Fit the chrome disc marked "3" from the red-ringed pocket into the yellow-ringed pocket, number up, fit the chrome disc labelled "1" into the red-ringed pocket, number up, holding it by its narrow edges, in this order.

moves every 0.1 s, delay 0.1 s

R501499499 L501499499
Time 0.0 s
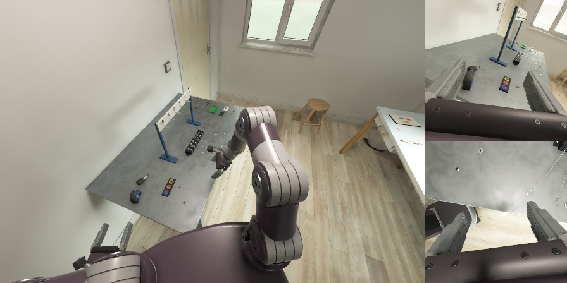C548 R504687365457590506504495600094e533572331 L405679296501506600599489499094e372615228

L502500501498501500500
L503501503496502501500
L504502505493503501500
L505503506490503501500
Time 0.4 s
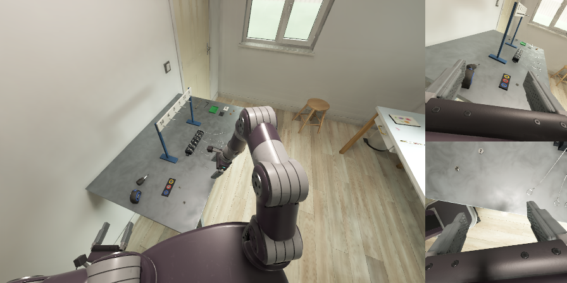C548 R504687365458590506504495600094e533572331 L405679297503511599599489498094e372613230

R502500500 L507504508488505502500
L507505509486506503500
L506506511484506504500
L507506511484506504500
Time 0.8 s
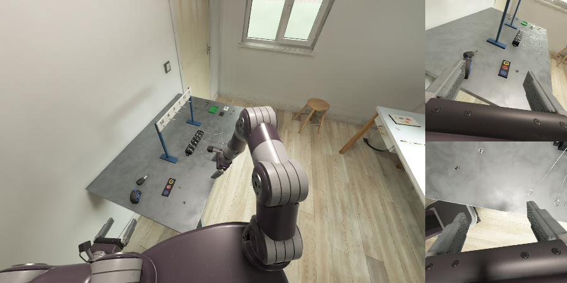C548 R504687365458590506504495600094e533572331 L408682301510530595599492492094e371604240

L508506511485507505500
L507506511485507506500
L507506512485506507500
R501499499 L507506513485505507500
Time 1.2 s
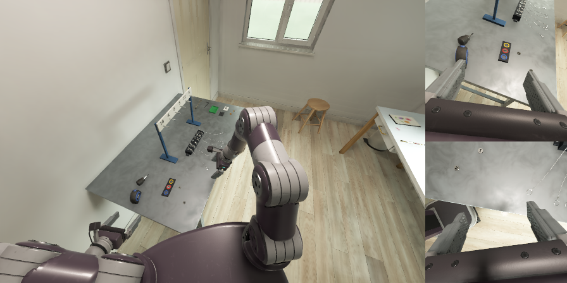C548 R504687365458590506504495600094e533572330 L410685306516553584599497483094e373593259

L508506514485505508500
L508506515485504509500
L508507517486503510500
L508507519486502510500
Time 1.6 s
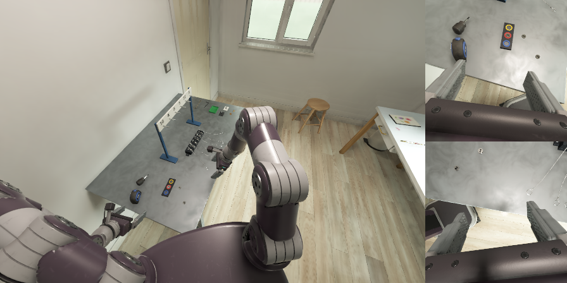C548 R504687365458590506504495600094e533572330 L413689312513572568597505476094e383583281

L509508522486500510500
L510509525487497511487
L511510530487494510500
L513512536488490508474
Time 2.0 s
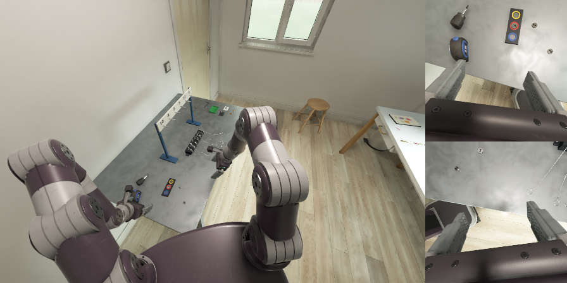C548 R504687365458590506504495600094e533572330 L417694323500586552596515475082e404577303

L516514539488490504500
L518516540488493500486
L519517540487498497500
L519519540486503496487
